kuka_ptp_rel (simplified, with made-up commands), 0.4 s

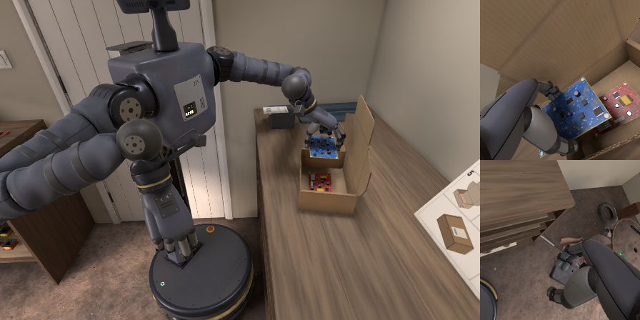R joints 0 79 12 135 73 -99 65, 358 -359 1014, -28 13 -95, 86 -40 -31, 37, tips 15 21 125, 24 72 125, 6 73 125, -10 40 66, -21 39 60. L joints 68 43 -70 124 41 -108 85, 494 182 983, -3 7 -100, -94 -35 0, 81, tips 15 0 124, 24 -96 125, 7 -97 125, -10 -41 60, -21 -40 55. Torso joints 701. Base. Camera 671 -597 1439, -46 70 -55, 86 51 -5

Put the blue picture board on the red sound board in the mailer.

R: PTP_REL {A1 0.36, A2 0.32, A3 -0.39, A4 0.08, A5 0.20, A6 0.15, A7 0.25}
R: GRIP(37.1)
L: PTP_REL {A1 3.27, A2 -8.67, A3 -7.63, A4 -7.87, A5 -1.53, A6 3.46, A7 3.71}
L: GRIP(66.3)
